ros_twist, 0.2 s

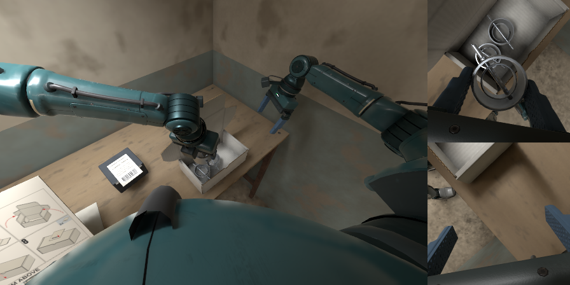R 513 -334 159, 1 31 -95, 100 -4 0, 110. L 398 -59 201, 25 -17 -95, -59 -80 -1, 63. Base. Camera 103 -19 612, 61 -16 -78, -25 -97 0

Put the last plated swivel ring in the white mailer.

right_twist: {linear: {x: 0.000, y: 0.000, z: 0.000}, angular: {x: 0.00, y: 0.00, z: 0.00}}
right_gripper: {position: 0.110}
left_twist: {linear: {x: 0.087, y: -0.201, z: -0.127}, angular: {x: 0.00, y: 0.02, z: -0.51}}
left_gripper: {position: 0.053}
cmd_vel: {linear: {x: 0.000, y: 0.000}, angular: {z: 0.00}}
